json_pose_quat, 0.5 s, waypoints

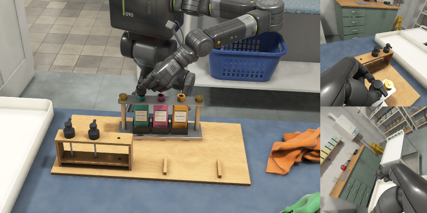R 498 -187 536, 83 53 -18, 50 -85 -17, 96, tips 15 -12 123, 21 106 124, 4 106 125, -13 107 122, -28 104 102. L 497 220 215, 3 -71 -70, -100 -7 3, 2, tips 16 -35 124, 16 -59 125, 7 -45 62, -10 -43 56, -22 -42 51. Base. Camera 1506 694 933, -75 -31 -59, -40 92 3
{"right": {"position": [0.498, -0.187, 0.536], "rotation": [0.231, -0.753, -0.149, -0.598], "gripper": 0.096, "thumb": [0.015, -0.012, 0.123], "index": [0.021, 0.106, 0.124], "middle": [0.004, 0.106, 0.125], "ring": [-0.013, 0.107, 0.122], "little": [-0.028, 0.104, 0.102]}, "left": {"position": [0.497, 0.220, 0.215], "rotation": [0.273, 0.678, -0.625, 0.272], "gripper": 0.002, "thumb": [0.016, -0.035, 0.124], "index": [0.016, -0.059, 0.125], "middle": [0.007, -0.045, 0.062], "ring": [-0.010, -0.043, 0.056], "little": [-0.022, -0.042, 0.051]}, "base": [0.000, 0.000, 0.000]}

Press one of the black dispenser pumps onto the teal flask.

{"right": {"position": [0.497, -0.187, 0.537], "rotation": [0.231, -0.752, -0.149, -0.599]}, "left": {"position": [0.498, 0.220, 0.208], "rotation": [0.268, 0.665, -0.641, 0.274], "gripper": 0.000, "thumb": [0.019, -0.055, 0.117], "index": [0.019, -0.041, 0.118], "little": [-0.021, -0.041, 0.051]}}
